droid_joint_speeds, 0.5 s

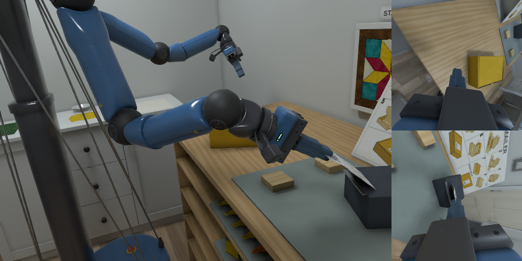R joints 58 14 96 39 -64 -130, 494 -644 149, 83 -26 -50, 46 -20 87, 0. L joints 6 48 58 37 -100 -32, 711 149 179, 11 -59 -80, -59 -69 42, 0. Torso joints 700. Base. Camera 101 -1099 419, 27 90 -33, 94 -32 -10

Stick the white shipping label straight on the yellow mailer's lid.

[-0.04, -0.03, 0.27, -0.10, -0.17, 0.19, 1.00, 0.00, 0.00, -0.01, 0.00, 0.00, 0.00, 1.00, 0.000, 0.000, 0.000, 0.000]
